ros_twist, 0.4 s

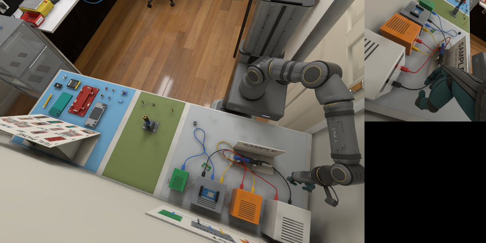R 509 248 131, 29 40 -87, -26 -84 -47, 9, tips 15 24 90, 15 55 92, 6 36 62. Base. Camera 658 -144 900, -34 -18 -92, -31 95 -7

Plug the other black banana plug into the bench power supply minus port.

twist: {linear: {x: -0.065, y: 0.000, z: 0.103}, angular: {x: 0.00, y: 0.00, z: 0.00}}
gripper: {position: 0.025}
thumb: {thumb_x: -0.003, thumb_y: -0.031, thumb_z: 0.005}
index: {index_x: -0.004, index_y: 0.034, index_z: 0.000}
middle: {middle_x: 0.000, middle_y: 0.000, middle_z: 0.000}
cmd_vel: {linear: {x: 0.000, y: 0.000}, angular: {z: 0.000}}
